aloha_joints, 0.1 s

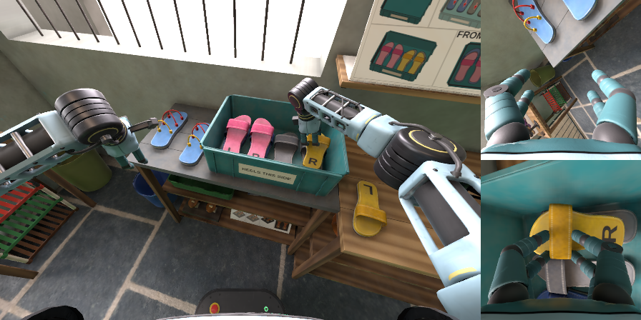R joints 81 21 -87 50 59 -91 -128, 637 -275 115, 11 -43 -90, -92 31 -26, 27, tips 18 -22 130, 19 22 130, -19 21 130, -19 -22 130. L joints 61 67 -54 130 -129 102 -99, 481 306 235, 50 30 -81, -70 -41 -59, 90, tips 19 53 131, 19 -53 131, -19 -52 131, -19 53 131. Torso joints 660. Base. Head 0 50. Camera 131 1 595, 64 0 -77, 0 -100 0
[1.070, 1.162, -0.935, 2.267, -2.256, 1.776, -1.725, 0.80, 0.019, 0.053, 0.131, 0.019, -0.053, 0.131, -0.019, -0.052, 0.131, -0.019, 0.053, 0.131, 1.415, 0.361, -1.523, 0.876, 1.023, -1.596, -2.237, 0.24, 0.018, -0.022, 0.130, 0.019, 0.022, 0.130, -0.019, 0.021, 0.130, -0.019, -0.022, 0.130, 0.660, 0.000, 0.000, 0.000, 0.001, 0.874]

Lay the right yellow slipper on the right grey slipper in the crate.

[1.070, 1.163, -0.935, 2.268, -2.256, 1.776, -1.725, 0.81, 0.019, 0.053, 0.131, 0.019, -0.052, 0.131, -0.019, -0.053, 0.131, -0.019, 0.053, 0.131, 1.391, 0.357, -1.527, 0.851, 1.022, -1.555, -2.297, 0.11, 0.018, -0.015, 0.128, 0.019, 0.012, 0.127, -0.019, 0.010, 0.127, -0.019, -0.011, 0.127, 0.660, 0.000, 0.000, 0.000, 0.002, 0.874]
